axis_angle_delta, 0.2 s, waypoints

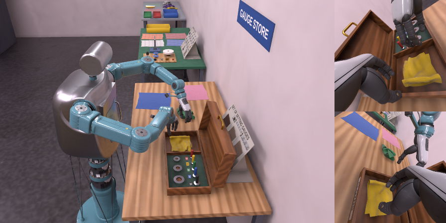R 461 57 153, 0 0 -100, 39 92 0, 40, tips 15 19 124, 24 74 125, 6 74 125. L 534 195 153, 0 0 -100, -60 80 0, 40, tips 15 -19 124, 23 -74 126, 7 -74 126. Base. Camera 530 -1285 1143, -6 84 -53, 100 7 0

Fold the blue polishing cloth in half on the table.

right position: 0.0 0.0 0.0; gripper: 4.0; thumb: 0.0 0.0 0.0; index: 0.0 0.0 0.0; middle: 0.0 0.0 0.0
left position: 0.0 0.0 0.0; rotation: 0.13 0.59 -0.80 0.2; thumb: 0.0 0.0 0.0; index: 0.0 0.0 0.0; middle: 0.0 0.1 0.0
base: -0.2 0.8 0.0
